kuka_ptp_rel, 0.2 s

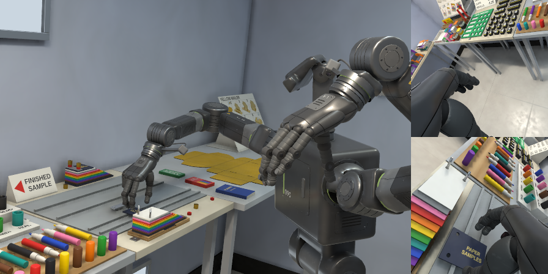R joints 121 71 -117 115 93 -46 4, 474 -261 50, 0 1 -100, 78 63 1, 61, tips 15 9 124, 24 84 125, 6 84 125, -10 40 66, -22 39 59. L joints 20 112 24 87 110 -89 6, 381 494 355, 0 0 -100, -100 0 0, 96, tips 15 12 123, 21 -106 124, 4 -106 125, -13 -107 122, -28 -104 102. Torso joints 210. Base. Camera 788 1195 556, -32 -93 -19, -95 31 10

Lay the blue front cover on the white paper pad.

R: PTP_REL {A1 -0.61, A2 0.37, A3 0.33, A4 -1.05, A5 2.35, A6 -0.04, A7 -4.01}
R: GRIP(60.8)
